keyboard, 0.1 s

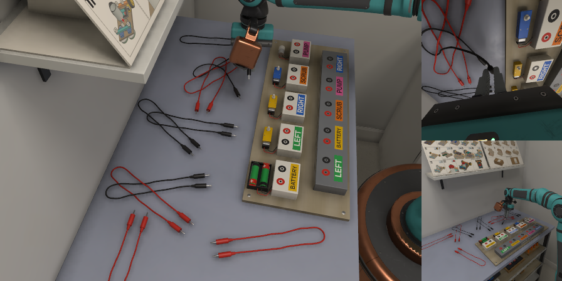R 114 755 878, -1 98 -19, 99 -1 -10, 11. Camera 852, 0 78 63, 100 0 0

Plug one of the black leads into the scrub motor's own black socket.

> d14 r4 w5 i6 e6 l2 x10
